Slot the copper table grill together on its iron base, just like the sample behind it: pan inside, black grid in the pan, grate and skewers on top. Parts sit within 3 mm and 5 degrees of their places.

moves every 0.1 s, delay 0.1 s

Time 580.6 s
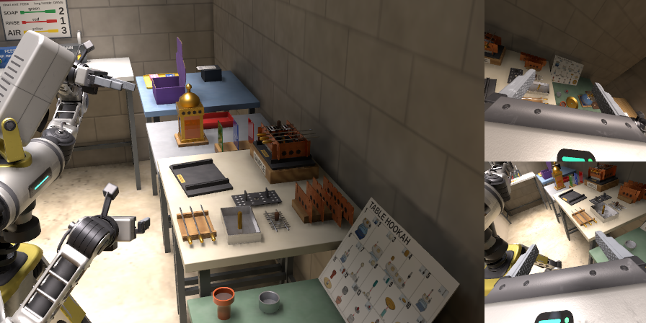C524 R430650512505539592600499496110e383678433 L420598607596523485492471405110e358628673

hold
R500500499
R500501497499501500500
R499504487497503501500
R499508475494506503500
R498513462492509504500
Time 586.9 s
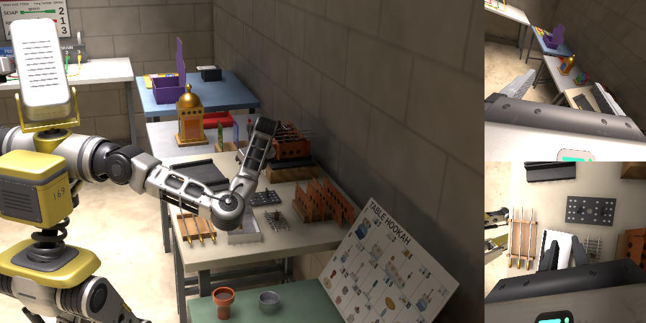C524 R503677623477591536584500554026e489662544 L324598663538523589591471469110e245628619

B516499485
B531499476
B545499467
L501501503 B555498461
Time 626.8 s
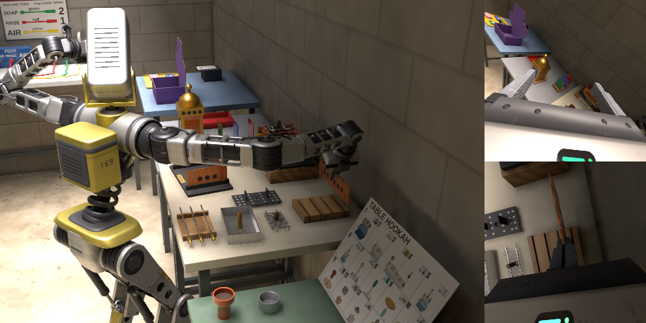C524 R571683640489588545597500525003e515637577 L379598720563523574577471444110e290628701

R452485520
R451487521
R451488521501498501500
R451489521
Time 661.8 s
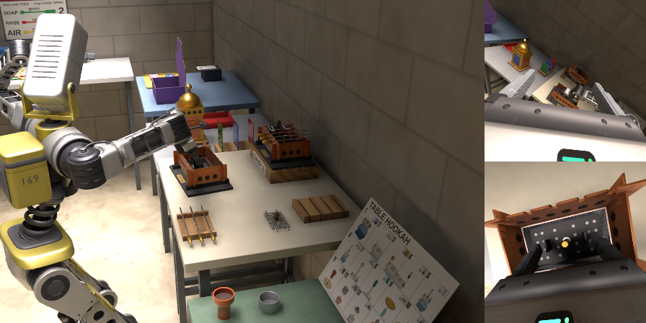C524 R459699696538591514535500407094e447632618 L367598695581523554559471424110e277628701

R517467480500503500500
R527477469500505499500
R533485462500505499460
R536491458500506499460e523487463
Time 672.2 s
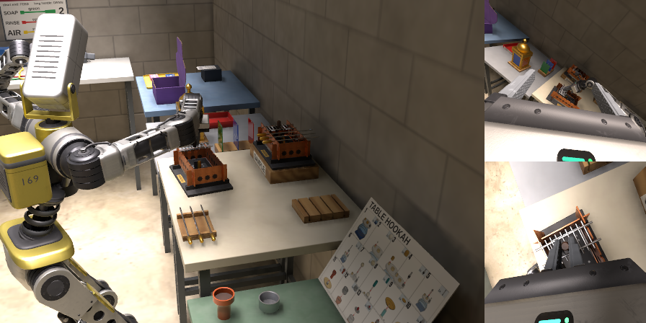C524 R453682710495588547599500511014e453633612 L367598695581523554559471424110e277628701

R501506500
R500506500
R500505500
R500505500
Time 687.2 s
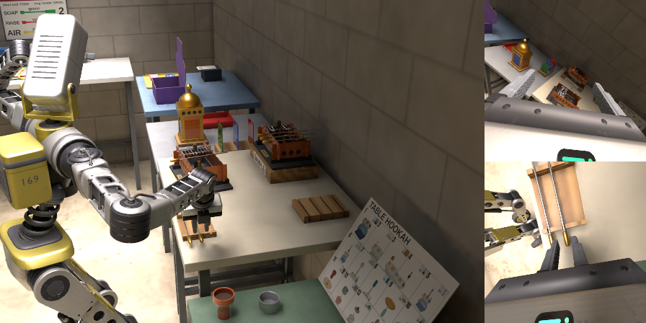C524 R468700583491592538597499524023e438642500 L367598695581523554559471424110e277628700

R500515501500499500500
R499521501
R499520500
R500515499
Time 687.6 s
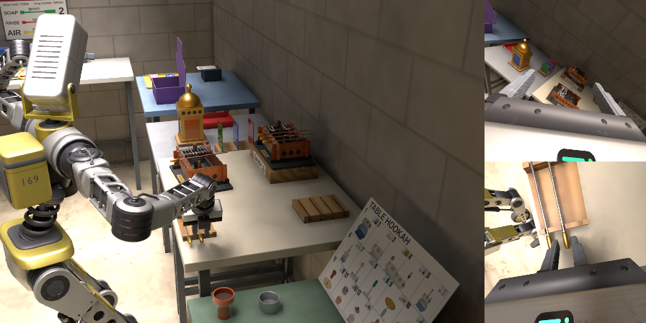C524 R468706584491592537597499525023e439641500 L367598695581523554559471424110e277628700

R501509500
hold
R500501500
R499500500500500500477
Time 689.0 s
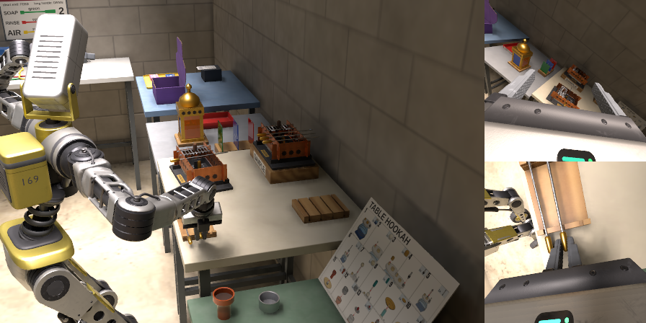C524 R467705584492592537597499523010e440641501 L367598695581523554559471424110e277628700

R493469527500511501500
R490474536500515500500
R489479542500518500500
R488482544501519500500e533487531 Le500500500
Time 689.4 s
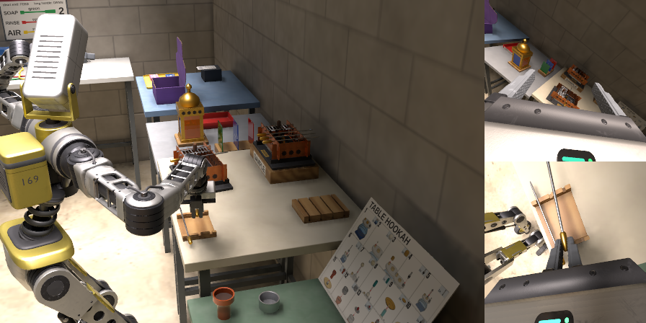C524 R465694594497593538600500509010e445640505 L367598695581523554559471424110e277628700

R488483544501519500500e533482537
R488485544501519500500e533482544
R488487544501519501500e530481550
R488489544501519501500e527481555 Le501500499
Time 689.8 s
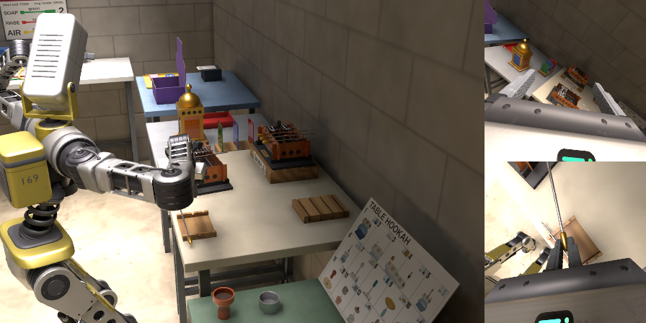C524 R459686616509592537597499477010e459634521 L367598695581523554559471424110e277628701

R488489543500520501500e522482559
R488491544501520501500e516483563
R488493544501519500500
R487494543501519500500
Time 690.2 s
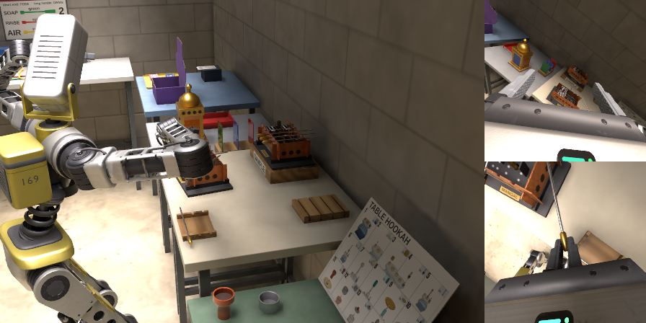C524 R454682635519592533587500450010e469626546 L367598695581523554559471424110e276628700

R487496543500519500500
R488498543500519500500
R488499543501519500500
R487501542501519500500e484494556
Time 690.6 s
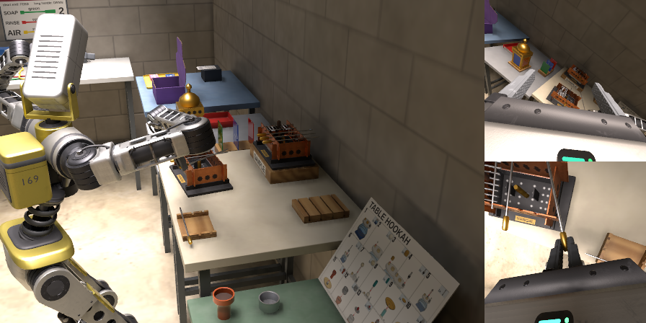C524 R449681653527593526569500428010e469621573 L367598695581523554559471424110e277628700

R487502542501519500500
R488504542501518500500
R488506539500517500500
R491509530500513500500
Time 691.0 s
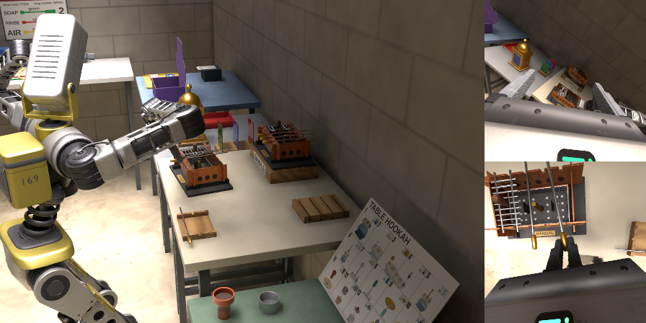C524 R443682671533593518547500412010e461620597 L367598695581523554559471424110e277628700

R494511520501509499500
R498510510
R499508503500501500500
R500505500
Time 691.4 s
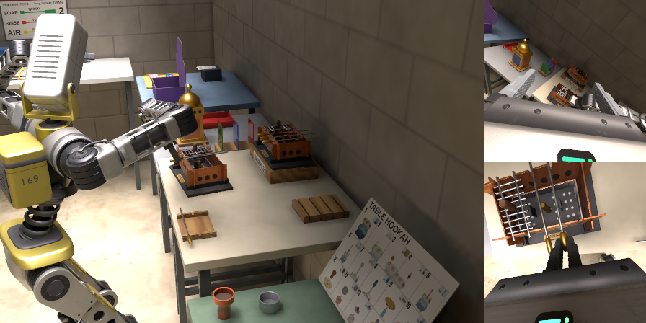C524 R441686679536592514536500407010e455623608 L367598695581523554559471424110e277628700

R500503500
hold
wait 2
R500500499
R501501499
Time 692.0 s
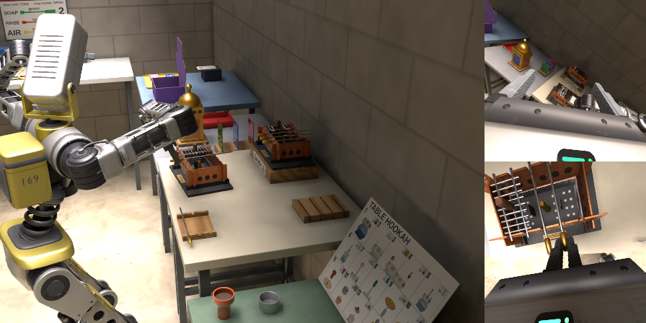C524 R441688679535592514536500407010e454624608 L367598695581523554559471424110e277628701

R501503500
R501504500500501499500
R500505500
R500505500
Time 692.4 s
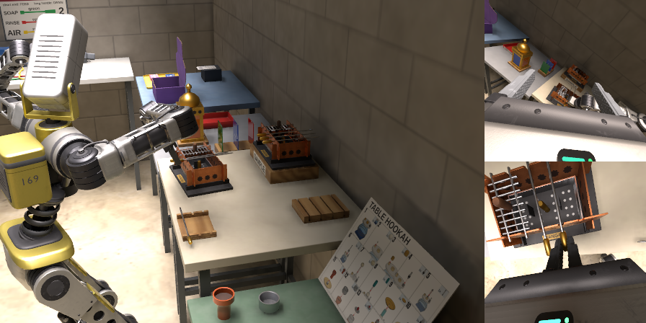C524 R441689679536592514536500407010e455625609 L367598695581523554559471424110e277628701

R500506500
R500505500
R500504499
R500502500
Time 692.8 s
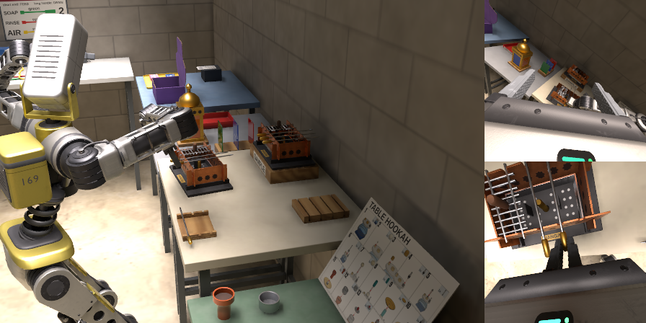C524 R441691679536592514536500407010e455626609 L367598695581523554559471424110e277628701

R500501500
hold
hold
R500501499500500500514
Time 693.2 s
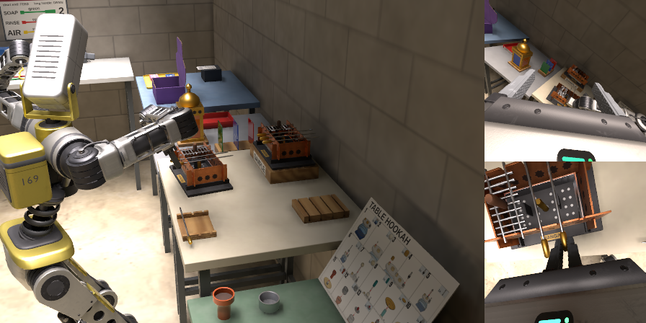C524 R441692679536592514536500407010e455626609 L367598695581523554559471424110e277628701

hold
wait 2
R500499501
R500497501
R500489499
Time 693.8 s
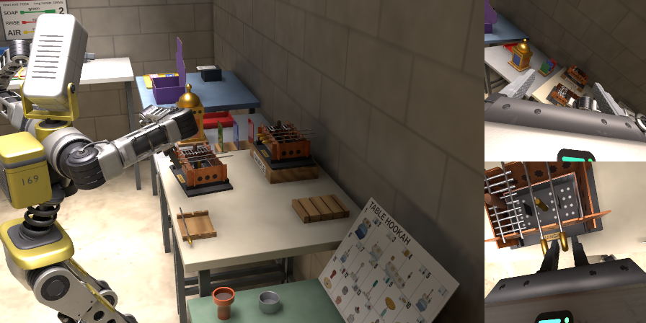C524 R441692679536592514536500407024e455626609 L367598695581523554559471424110e277628701

R501479496500498500500
R502476490500495500500
R504482479500491500500
R507491469500487501500
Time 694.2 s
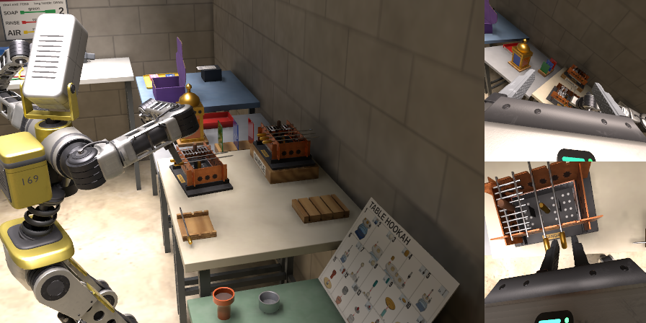C524 R441686678536592515538500407024e456622606 L367598695581523554559471424110e277628701

R509500461500483501500
R509505458500481500500
R509507456499481500500e519500448
R508507456499481500500
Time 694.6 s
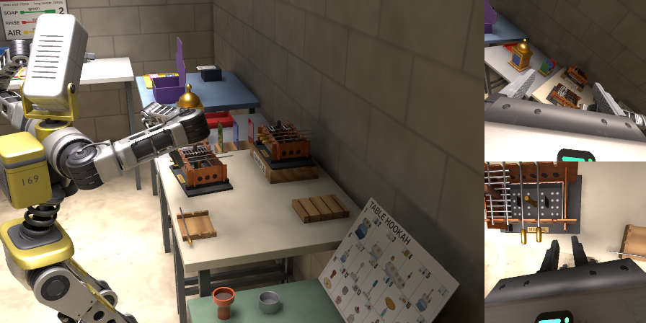C524 R445683661531592524559501419024e466621588 L367598695581523554558471424110e277628701

R508507456499481500500
R508508456499481500500
R509507456499481500500
R509507456499481501500
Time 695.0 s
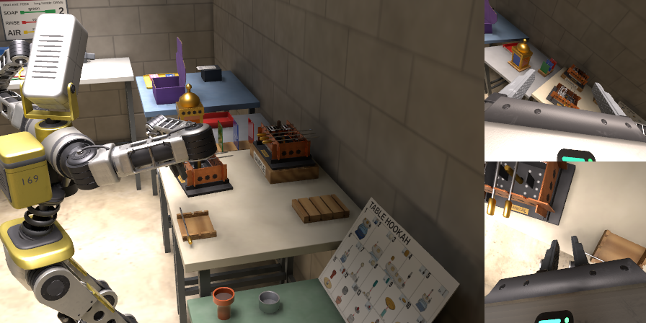C524 R448686642523592531580500440024e471624564 L367598695581523554558471424110e277628701

R508507456500481501500
R508507456500481500500
R509507456499481500500
R509507455499481500500
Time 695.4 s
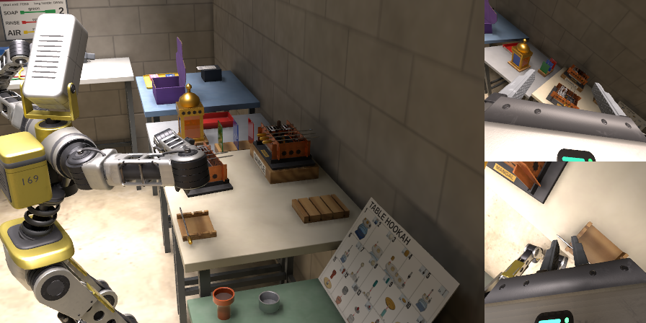C524 R452689623513592536593500464024e467630535 L367598695581523554558471424110e277628701

R508507455499480500500
R508507455500480500500
R509507455500481500500
R509508456499481500500
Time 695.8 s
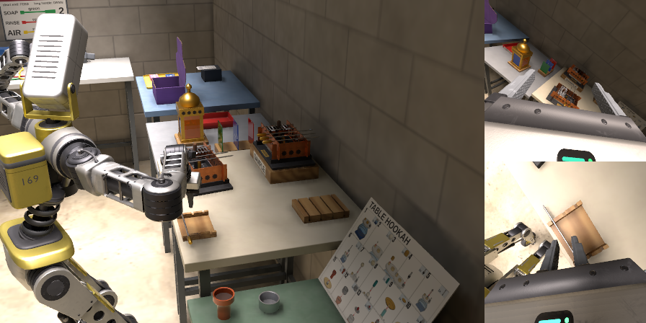C524 R456692604502593538600500493024e452638511 L367598695581523554558471424110e277628701

R508508457499481499500
R507509463499484500500e470512481
R505511472499488500500
R503511484499492500500
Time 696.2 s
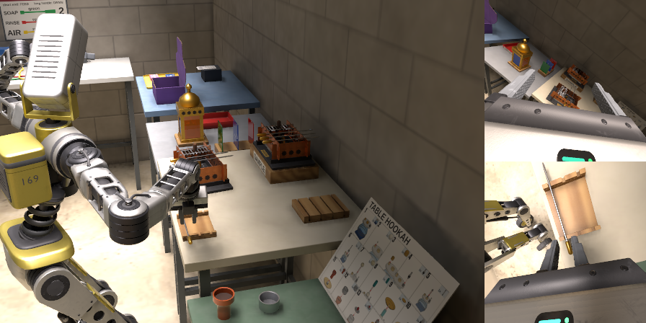C524 R459696586493593537598501518024e436643498 L367598695581523554558471424110e277628701

R501510493
R501507498500499500500
R501504500
hold
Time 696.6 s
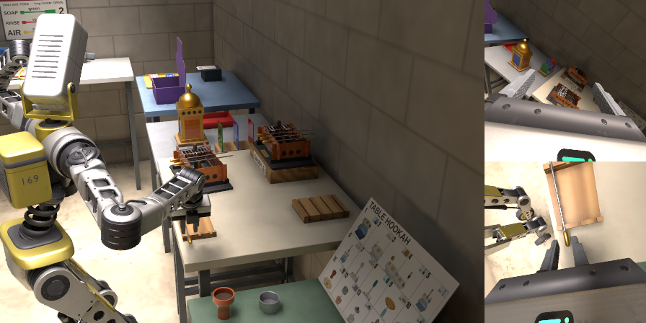C524 R460700581490593536597501526024e433644497 L367598695581523554559471424110e277628701

hold
R500500500
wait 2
R500503500
R500507500500500499500
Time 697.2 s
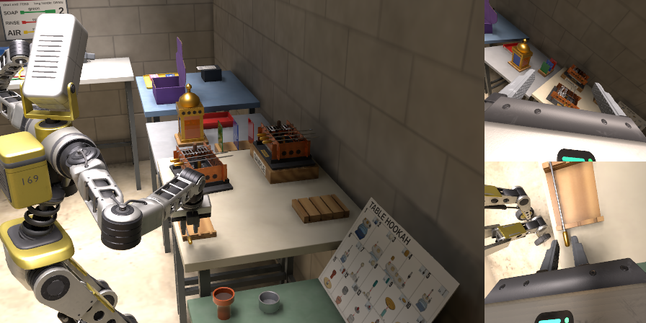C524 R460700581490593536597501525024e433644497 L367598695581523554559471424110e277628701

R500515500
R499520500
R499519500
R500514500
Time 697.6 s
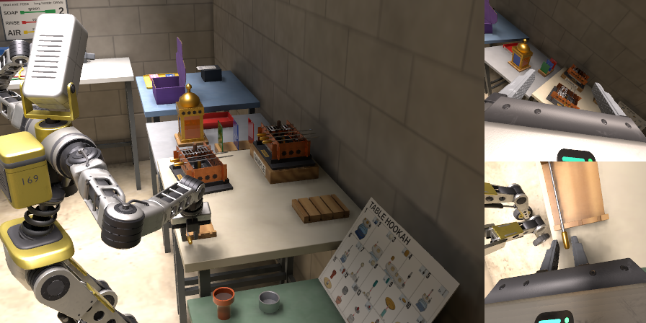C524 R460707581491593536597500526024e434644497 L367598695581523554559471424110e277628701

R500509500
R500504500
R500501500
hold
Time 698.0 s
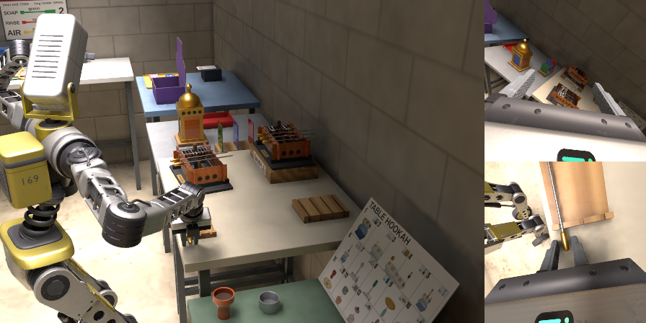C524 R460710581491593536597500526024e435643498 L367598695581523554559471424110e277628701

R500500500500501500476
hold
R500500500500500500500
hold
hold
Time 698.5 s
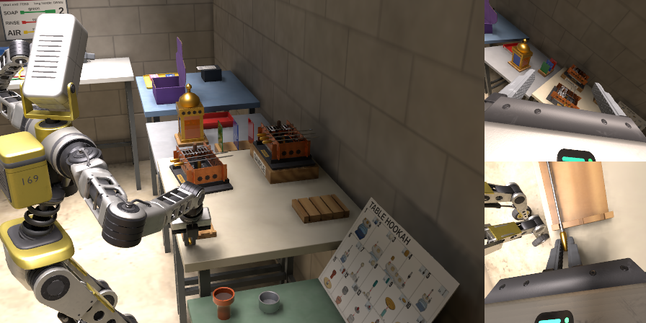C524 R460710581491593536597500525010e435643498 L367598695581523554559471424110e277628701

hold
R500498500
R500494500
R500483502500501500500
R499473506500503500500
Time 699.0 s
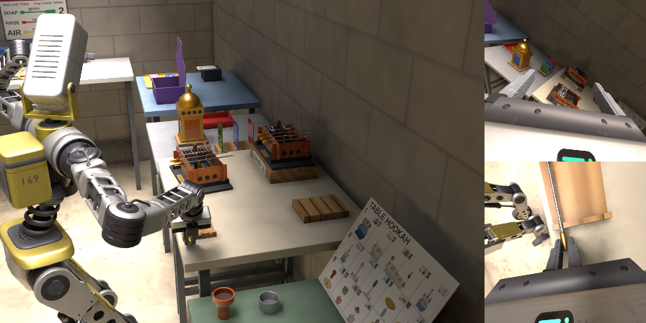C524 R460708581491593536597500525010e435643498 L367598695581523554559471424110e277628701

R497469515500507500500
R496469525500511500500
R494474534500515500500
R493479539501517500500
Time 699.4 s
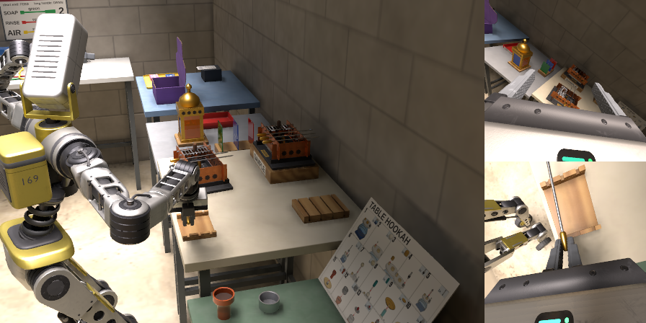C524 R458695589496593536599499512010e438642500 L367598695581523554559471424110e277628701

R493482541501519500500
R493483541501519501500
R493485541501519501500e535477543
R493487541500520500500e534475549
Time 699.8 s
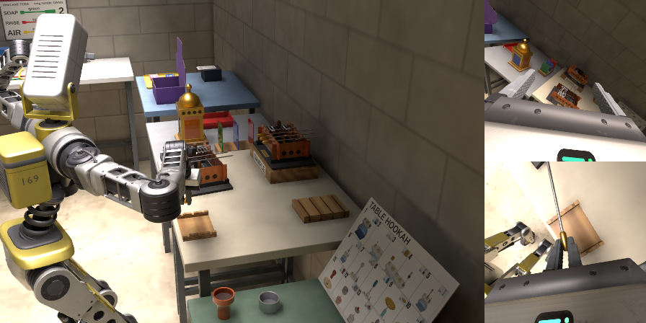C524 R455688607506593536599500485010e453637512 L367598695581523554559471424110e277628701

R494488541500520500500e530477553
R493490541501519501500e524480555
R493492540501519500500e518480557
R493493540500520500500
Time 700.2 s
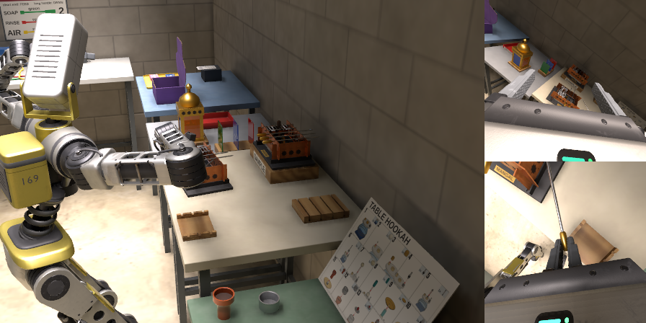C524 R452683625516593533591500458010e466626535 L367598695581523554559471424110e277628701

R493494540500520500500
R493495540501519500500
R493497540501519500500
R493500540500519500500
